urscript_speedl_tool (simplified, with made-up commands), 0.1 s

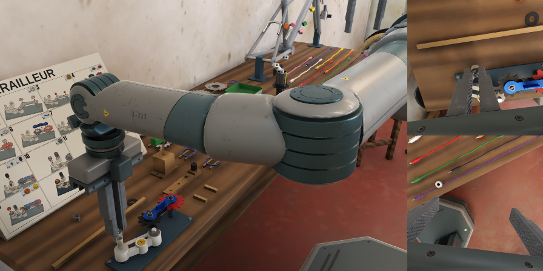R 606 314 1490, 0 100 0, 93 0 37, 128. L -166 488 568, 0 100 0, 56 0 83, 11. Base. Camera 1323, 0 46 89, 100 0 0

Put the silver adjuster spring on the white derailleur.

right: speedl(in_tool([0.000, 0.000, 0.000, 0.00, 0.00, 0.00]), a=5)
right: rq_move(0)
left: speedl(in_tool([0.000, 0.000, 0.000, 0.00, 0.00, 0.00]), a=5)
left: rq_move(238)
set_base([0.000, 0.000, 0.00])
